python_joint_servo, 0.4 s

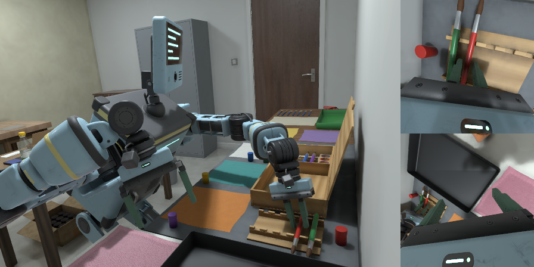R joints 150 81 -83 124 -82 100 -87, 435 -390 201, 33 0 -94, -72 -65 -25, 110. L joints 127 -5 -94 50 -89 67 -38, 667 -96 32, 25 -25 -93, -96 3 -26, 24. Torso joints 272. Base. Camera 759 -816 495, -45 86 -25, 89 44 -9
right.servo_j([2.624, 1.414, -1.452, 2.160, -1.436, 1.742, -1.522])
right.gripper.move(0.110)
left.servo_j([2.221, -0.093, -1.644, 0.871, -1.560, 1.175, -0.656])
left.gripper.move(0.024)
torso.move(0.272)
base.move(0.000, 0.000, 0.000)

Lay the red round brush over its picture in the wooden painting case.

left.servo_j([2.220, -0.095, -1.645, 0.870, -1.561, 1.174, -0.655])
left.gripper.move(0.018)
